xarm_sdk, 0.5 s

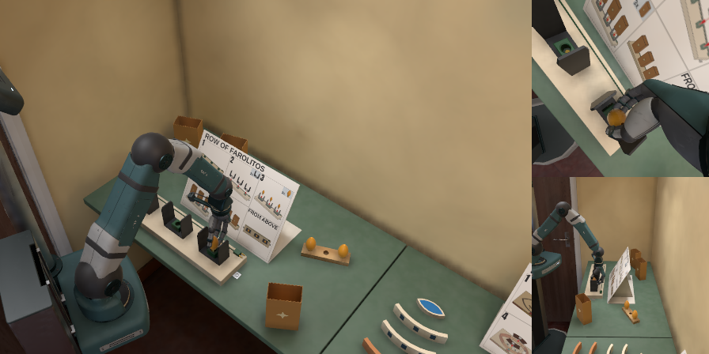R 428 154 93, -49 -35 -80, 65 46 -60, 34, tips 15 23 124, 24 71 125, 7 72 125. Base. Camera 42 -846 1451, 35 61 -70, 88 -48 2
arm.set_servo_cartesian([428.4, 153.9, 93.0, -142.8, 0.0, 125.2])
arm.set_gripper_position(297)
arm.move_thumb(15.1, 22.8, 124.4)
arm.move_index(24.0, 71.0, 125.4)
arm.move_middle(6.5, 71.8, 125.4)
base.move(0.0, 0.0, 0.0)

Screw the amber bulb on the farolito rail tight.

arm.set_servo_cartesian([429.6, 150.9, 93.6, -143.1, 0.0, 77.2])
arm.set_gripper_position(163)
arm.move_thumb(15.3, 23.2, 124.1)
arm.move_index(24.3, 71.5, 125.1)
arm.move_middle(6.8, 71.3, 125.9)
